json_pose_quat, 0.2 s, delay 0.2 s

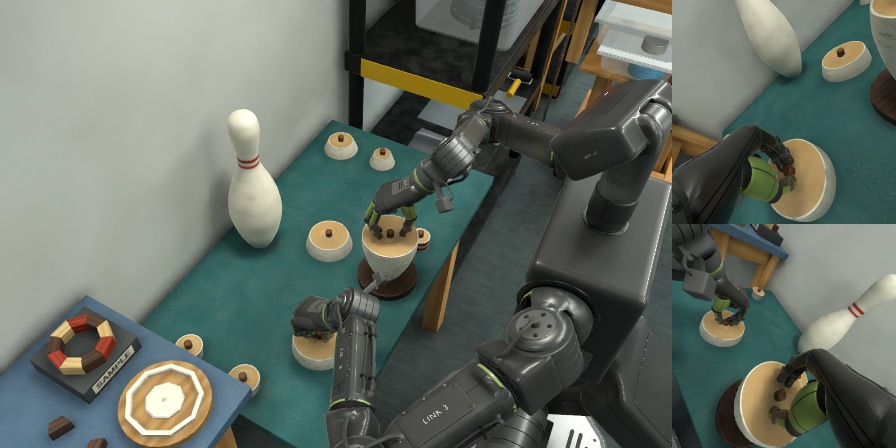R 391 -36 160, 0 0 -100, 90 43 0, 34, tips 15 22 124, 24 71 125, 6 72 125, -10 42 60, -22 40 55. L 441 191 48, 0 0 -100, -98 20 0, 10, tips 15 -33 125, 24 -59 125, 6 -57 126, -10 -40 66, -21 -39 60. Base. Camera 78 777 1128, 32 -59 -74, -88 -47 -1
{"right": {"position": [0.391, -0.036, 0.160], "rotation": [0.001, -0.533, -0.846, 0.000], "gripper": 0.034, "thumb": [0.015, 0.022, 0.124], "index": [0.024, 0.071, 0.125], "middle": [0.006, 0.072, 0.125], "ring": [-0.010, 0.042, 0.060], "little": [-0.022, 0.040, 0.055]}, "left": {"position": [0.441, 0.191, 0.048], "rotation": [0.001, -0.632, 0.775, 0.001], "gripper": 0.010, "thumb": [0.015, -0.033, 0.125], "index": [0.024, -0.059, 0.125], "middle": [0.006, -0.057, 0.126], "ring": [-0.010, -0.040, 0.066], "little": [-0.021, -0.039, 0.060]}, "base": [0.000, 0.000, 0.000]}

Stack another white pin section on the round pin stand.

{"right": {"position": [0.391, -0.037, 0.162], "index": [0.024, 0.072, 0.125], "middle": [0.006, 0.071, 0.125], "ring": [-0.010, 0.041, 0.065], "little": [-0.022, 0.040, 0.058]}, "left": {"position": [0.440, 0.190, 0.047], "rotation": [0.000, -0.631, 0.776, 0.002], "gripper": 0.000, "thumb": [0.015, -0.038, 0.124], "index": [0.023, -0.056, 0.125], "middle": [0.006, -0.054, 0.125], "ring": [-0.010, -0.040, 0.065], "little": [-0.021, -0.039, 0.059]}}
